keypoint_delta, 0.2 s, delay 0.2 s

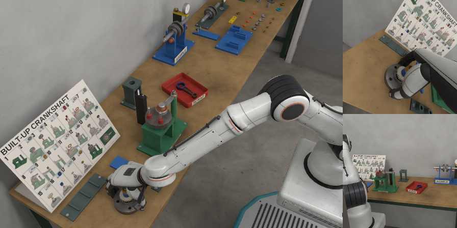R -157 1090 604, 0 100 0, -87 0 50, 98, tips 21 6 177, 34 125 178, 9 125 178, -14 57 87, -30 57 78. Base. Camera 1111, 0 73 69, 100 0 0

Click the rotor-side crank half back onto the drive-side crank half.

R500494500488500507513500493t502545494i498477499m500476497r499502494l499502495 B500500500
